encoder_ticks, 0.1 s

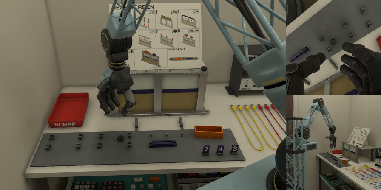R joints -17 39 -8 104 9 35 -24, 721 129 167, 4 2 -100, 88 46 5, 36, tips 0 -30 176, 30 28 178, 0 29 178, -30 28 178. Torso joints 567. Base. Camera -116 449 761, 76 -39 -52, -46 -89 -1
1858,2492,1960,3229,2154,2448,1770,36,0,-30,176,30,28,178,0,29,178,-30,28,178,567,0,0,2048

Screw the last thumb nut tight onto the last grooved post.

1884,2541,1992,3221,2140,2406,1678,36,0,-31,176,30,28,178,0,29,178,-30,29,178,566,0,0,2048
